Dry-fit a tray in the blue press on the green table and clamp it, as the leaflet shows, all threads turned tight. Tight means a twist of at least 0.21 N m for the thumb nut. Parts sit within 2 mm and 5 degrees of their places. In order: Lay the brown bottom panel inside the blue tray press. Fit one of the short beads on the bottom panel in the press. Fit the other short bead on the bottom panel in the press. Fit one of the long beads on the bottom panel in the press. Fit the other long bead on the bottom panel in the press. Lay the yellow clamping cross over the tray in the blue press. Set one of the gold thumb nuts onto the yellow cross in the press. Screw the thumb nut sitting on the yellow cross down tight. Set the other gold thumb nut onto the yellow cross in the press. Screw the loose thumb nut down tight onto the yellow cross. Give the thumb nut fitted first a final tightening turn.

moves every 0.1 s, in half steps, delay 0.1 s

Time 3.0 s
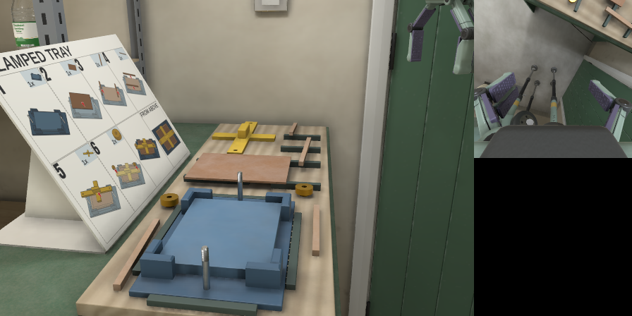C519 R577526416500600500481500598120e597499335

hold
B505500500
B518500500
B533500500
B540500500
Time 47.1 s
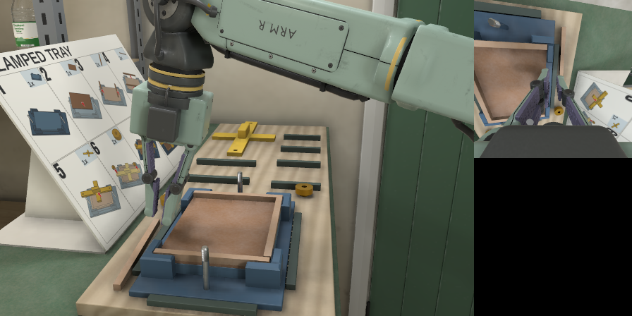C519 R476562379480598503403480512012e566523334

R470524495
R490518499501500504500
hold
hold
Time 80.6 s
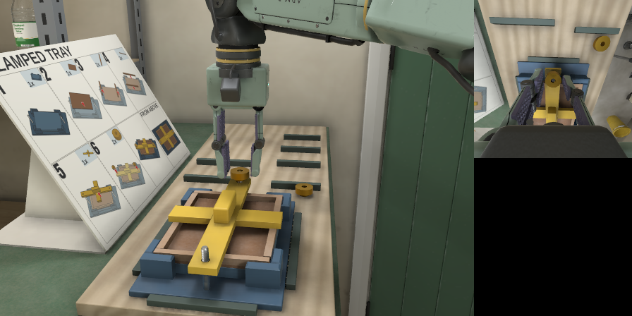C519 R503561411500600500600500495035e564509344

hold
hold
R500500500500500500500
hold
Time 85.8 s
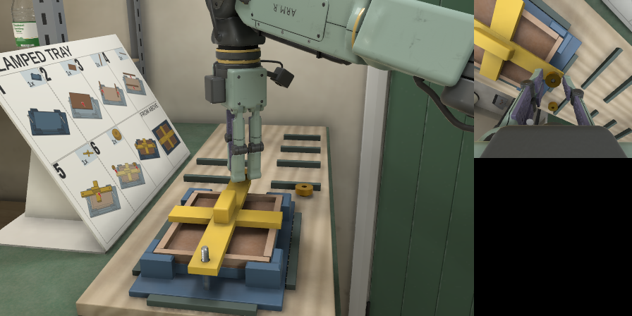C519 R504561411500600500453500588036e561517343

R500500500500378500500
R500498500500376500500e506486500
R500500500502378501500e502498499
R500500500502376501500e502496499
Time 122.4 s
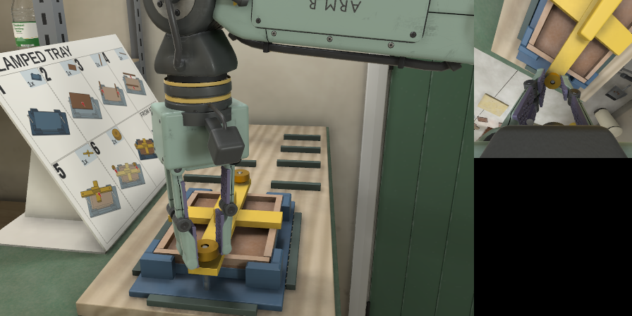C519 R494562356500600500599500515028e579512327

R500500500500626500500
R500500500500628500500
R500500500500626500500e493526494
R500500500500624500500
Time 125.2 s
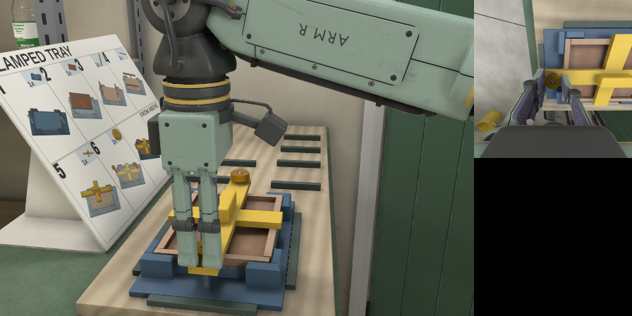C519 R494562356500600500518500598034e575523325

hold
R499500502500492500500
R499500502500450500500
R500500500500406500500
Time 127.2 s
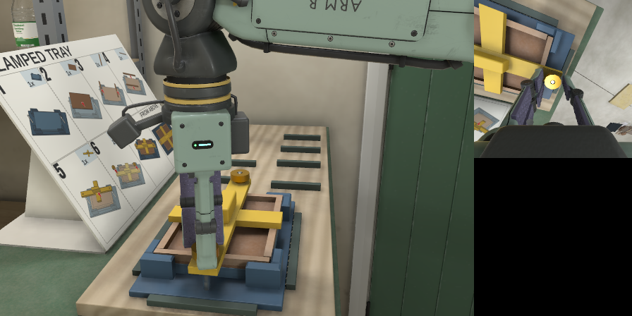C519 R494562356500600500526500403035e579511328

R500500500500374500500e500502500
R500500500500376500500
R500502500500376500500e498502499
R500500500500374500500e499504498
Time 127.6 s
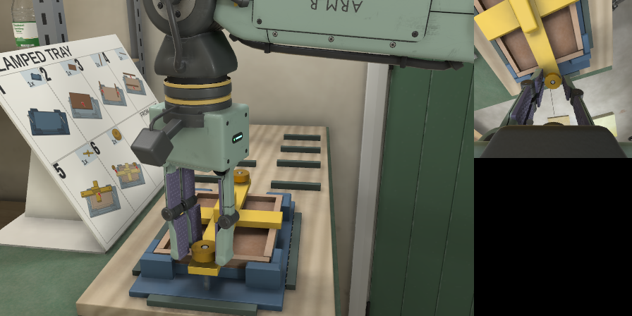C519 R494562356500600500591500459035e579511328

R501500502500374500500
R500500500500374500500
R500498500500374500500e501494502
R501500498500384500487e496506499
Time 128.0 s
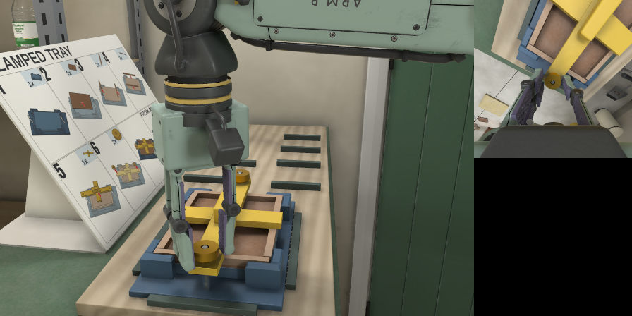C519 R494562356500600499588500547035e579509328

R499500498500426500500
R500500500500468500500
hold
hold
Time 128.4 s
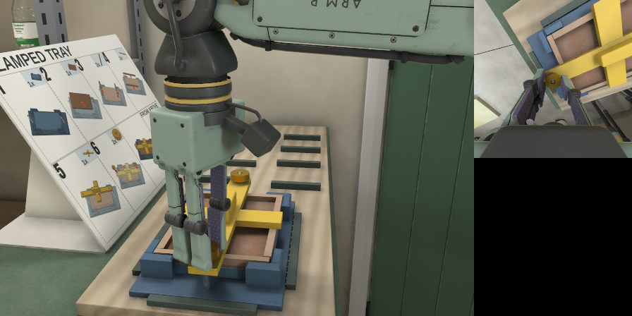C519 R494562356500600499560501580028e579509328

hold
R500500500500508500493
R500500500500550500500
R500500500500596500500
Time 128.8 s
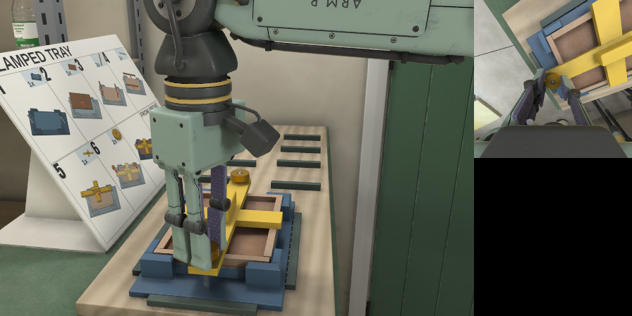C519 R494562356500600500564501577028e579509328

R500500500500622500500
R500500500500626500500
R500500500500626500500
R500500500500626500500
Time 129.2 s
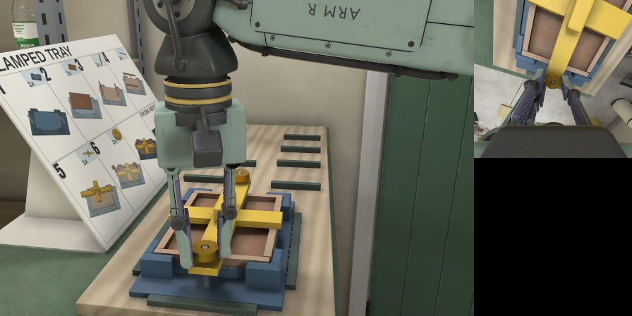C519 R494562356500600500600500504027e578514327

R500500500500626500500
R500500500500626500500
R500500500500626500500
R501500498500624500500
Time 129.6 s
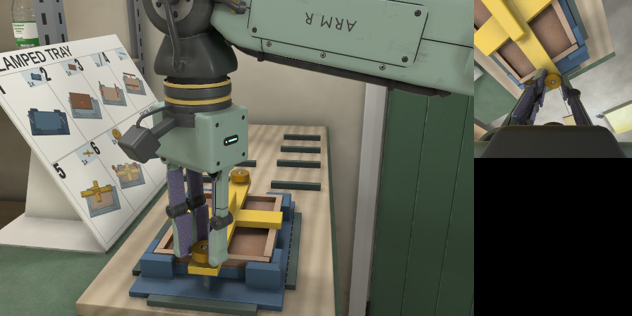C519 R494562356500600500566500425027e577518326

R501500498500628500500
R501500498500624500500
R500500500500626500500
R500500500500628500500e502496501
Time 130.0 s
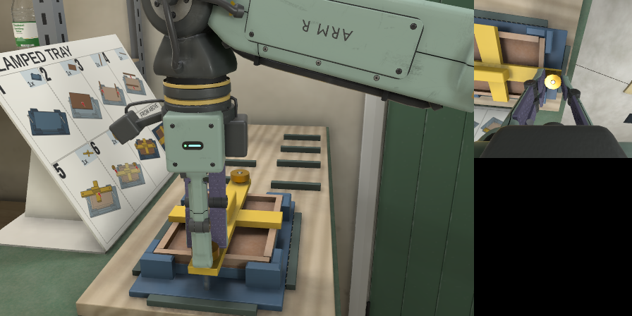C519 R493562356500600500471500404027e576522325

R500500500500626500500
R501500498500626500500
R501500498500626500500
R500500500500626500500e504492501
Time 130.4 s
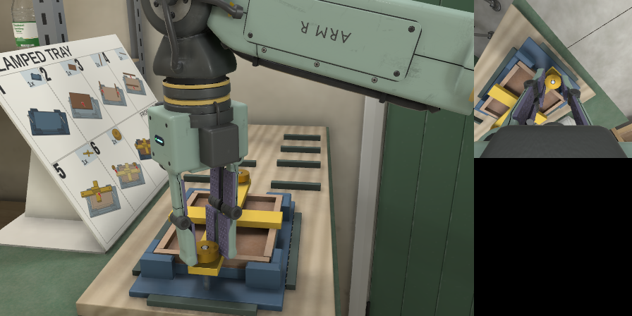C519 R494562356500600500407500463027e576523325

R500500500500626500500
R500500500500628500500
R500500500500628500500
R500500500500628500500e504492499
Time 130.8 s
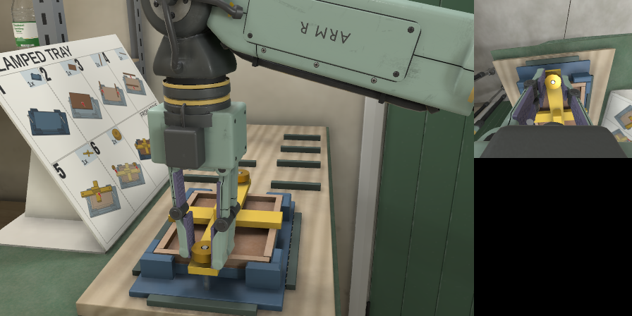C519 R494562356500600500408500540027e576522325

R500500500500624500500
R500500500500624500500
R500500500500626500500
R500500500502618501500
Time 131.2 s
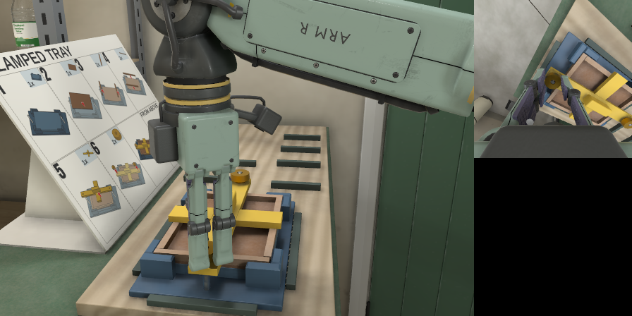C519 R494562356500600500473500596027e576522325

R500500500502576501500
R500500500500532500500
hold
hold
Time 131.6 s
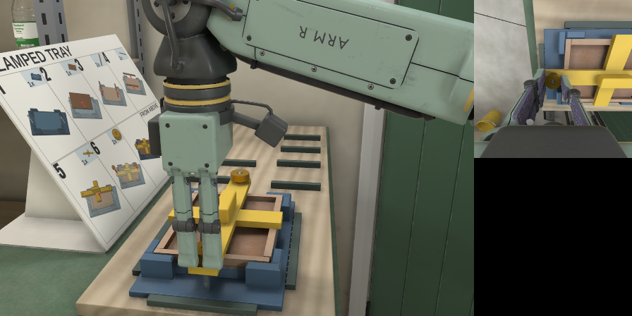C519 R494562356500600500519500598027e575524325

R500500500500500500510
R500500500500500500508
hold
hold
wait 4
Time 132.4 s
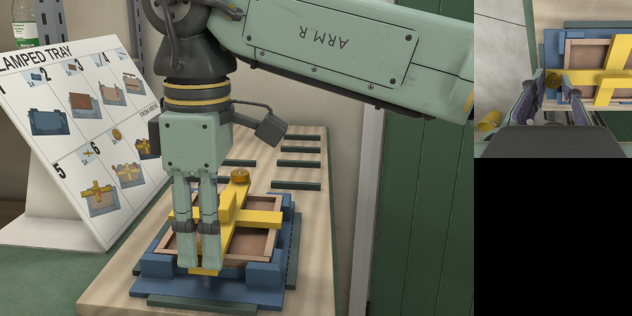C519 R494562356500600500519500598034e575524325

R500500500500492500500
R500500500500450500500
R500500500500404500500
R501500498500380500500
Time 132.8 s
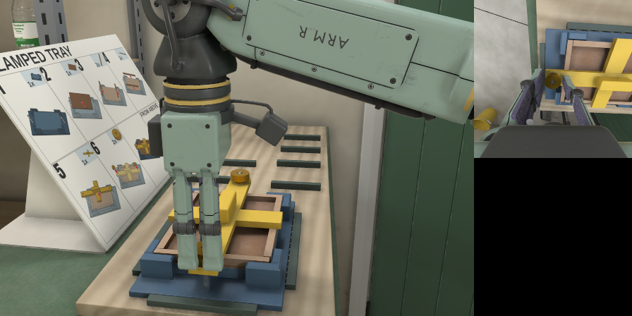C519 R494562356500600500505500600035e575524325

R500500500500374500500e508478502
R500498500500376500500
R500498500500376500500
R498500499500374500500
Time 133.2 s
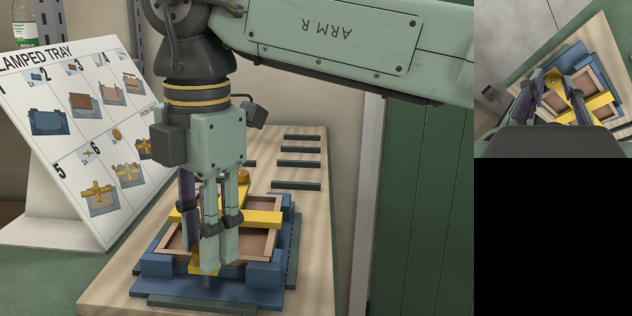C519 R494562356500600500420501560035e577519326

R500500500500372500500
R500500500499376502500
R500500500499374502500
R500500500500376500500
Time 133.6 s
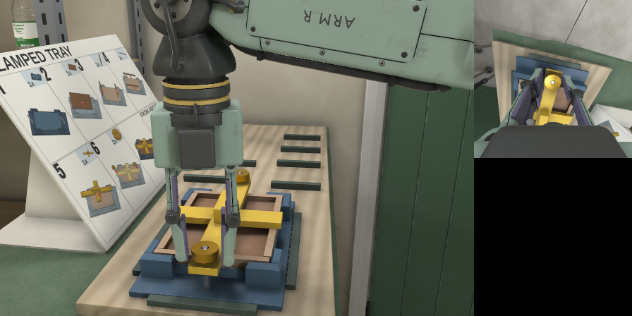C519 R493562356500600500401500485035e577516326

R500500500500374500500
R500500500500374500500
R501498498500374500500e504492501
R501500498502374501500
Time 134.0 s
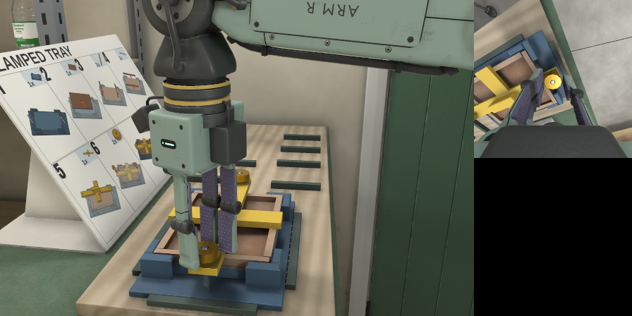C519 R493562356500600499450500414035e579511328

R500500500500372500500e502498501
R500500500500376500500e501506498
R499498502500374500500
R500500500500374500500e502496501
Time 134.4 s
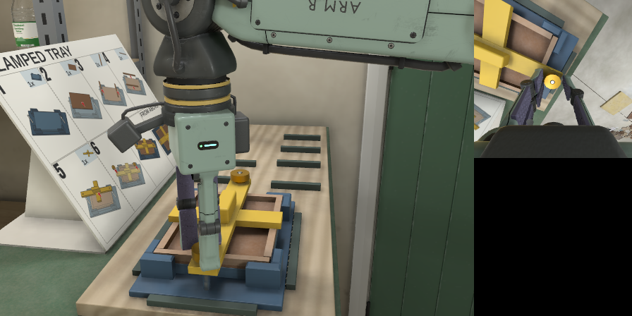C519 R494562356500600500536500407035e579511328

R500500500500374500500e498502499
R500502500500376500500
R500500500500374500500e501504498
R502498501500376500500
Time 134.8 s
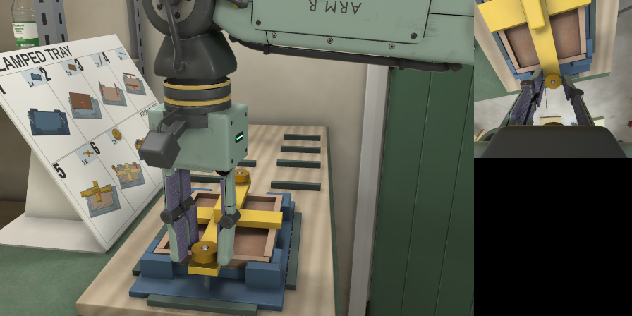C519 R493563356500600500596500470035e579511328

R500500500500372500500e501494502
R500500500500374500500
R500500500500382500465
R500500500500424500500
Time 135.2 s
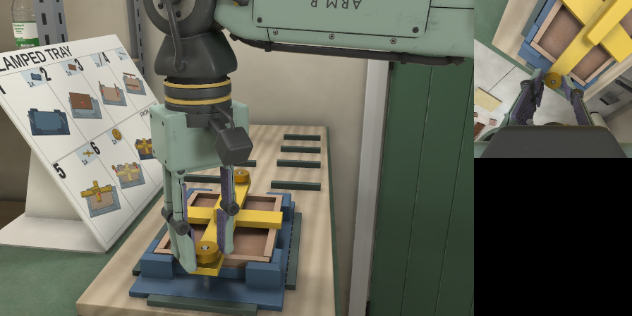C519 R494562356500600500576500565035e580508329

hold
R500500500
hold
R499500498500500500500
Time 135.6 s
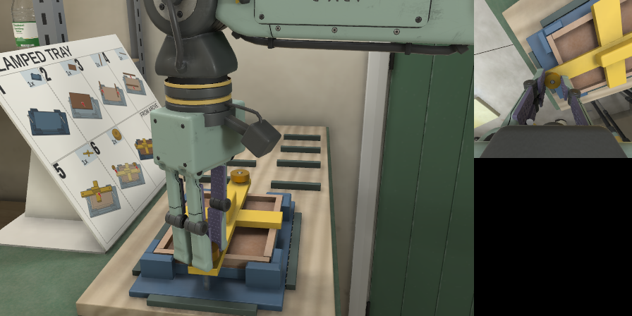C519 R494562356500600500560500580028e580507329

R499500498500508500500
R499500498500548500500
R499500498500594500500
R499500498500620500500
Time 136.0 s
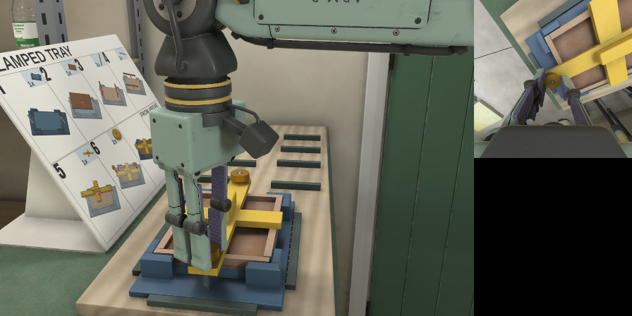C519 R494562356500600500569500573027e580507329

R499500498500624500500
R498500499500624500500
R498500499500624500500
R498500499500624500500
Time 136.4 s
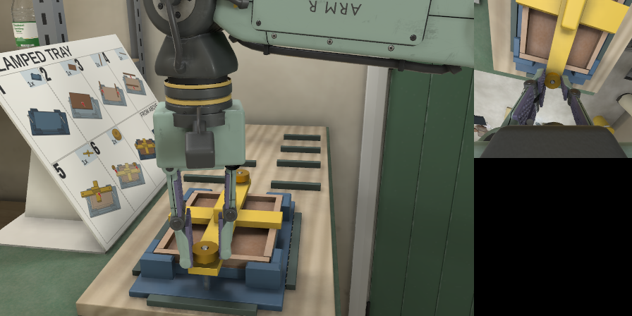C519 R494562356500600500600500496027e579512327

R498500499500626500500
R498500499500622500500
R498500499500624500500
R500500500500622500500
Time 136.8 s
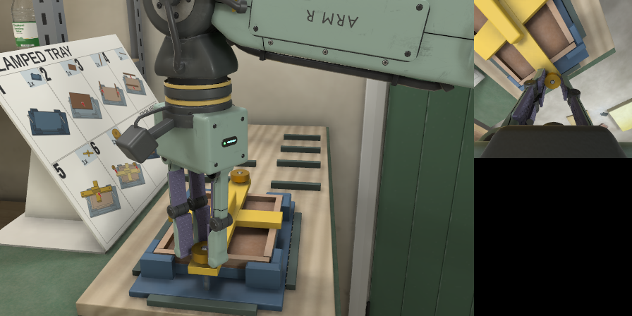C519 R494562356500600500560500420027e578517326

R500500500500622500500
R500500500500624500500
R500500500500622500500
R500500500500626500500
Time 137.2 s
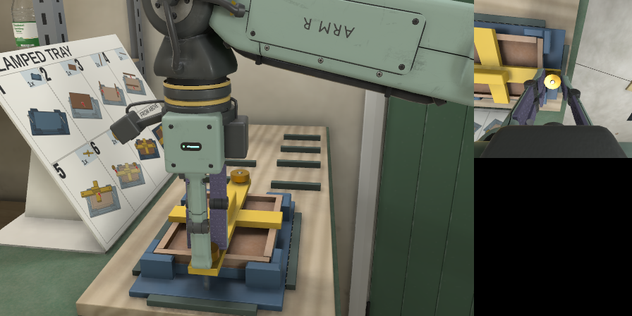C519 R493562356500600500479500402027e577520325

R502500501500626500500e500498500
R502500499500626500500
R501500496498618499500
R501500498500580500500
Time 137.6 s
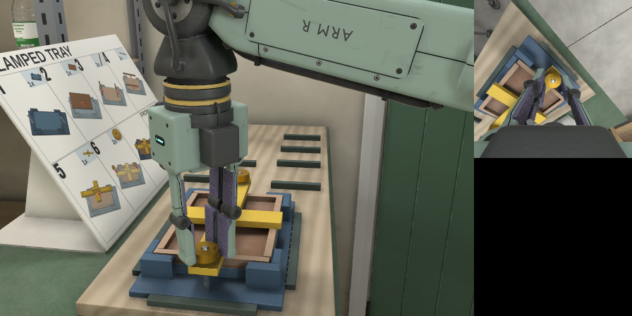C519 R493562356500600500412500452029e576521325

R500500500500534500500
hold
hold
R501500498498536499500
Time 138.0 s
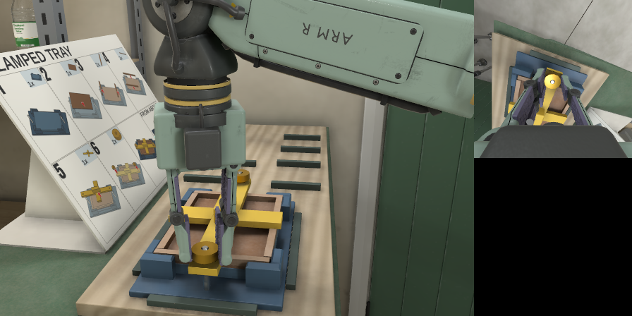C519 R493562356499600500401500485027e576522325

R501500498498570499500
R501500498500586500500e504488501
R499500496500584500500
R499500498498558499500
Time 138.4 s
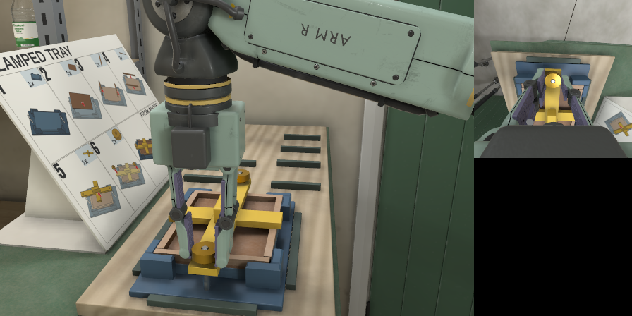C519 R494562356500600500402500522028e576522325

hold
R502500501500506500500e502494501
hold
hold
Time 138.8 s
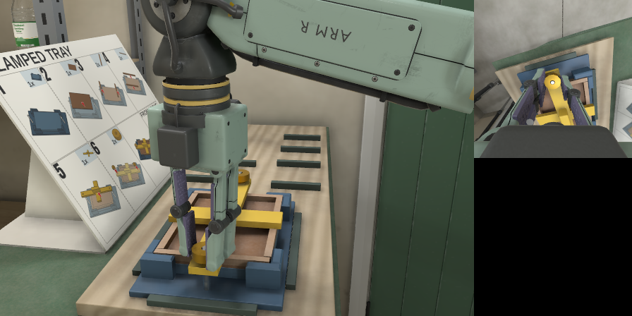C519 R493562356500600500411500545027e576521325

R500500500500532500500
R500500500500562500500
R501500498500578500500
R501500498500574500500
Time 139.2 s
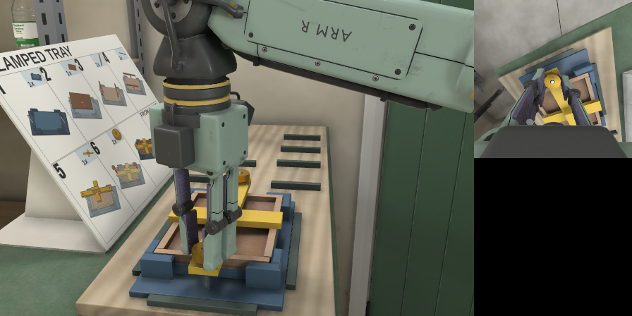C519 R494562356500600500426500567028e576522325

R499500498500548500500
R497500497500520500500
hold
R498500499499504502500
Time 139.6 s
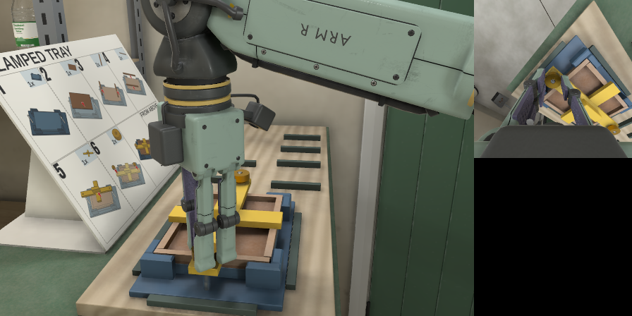C519 R494562356501600500446500584028e576523325

hold
hold
R498500499499504502510
hold
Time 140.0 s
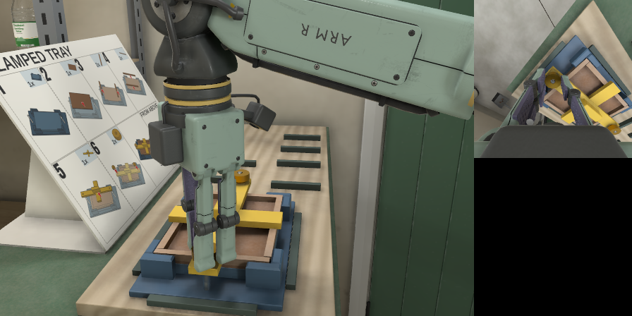C519 R494562356500600500447500585028e576523325

hold
R500500500
hold
hold
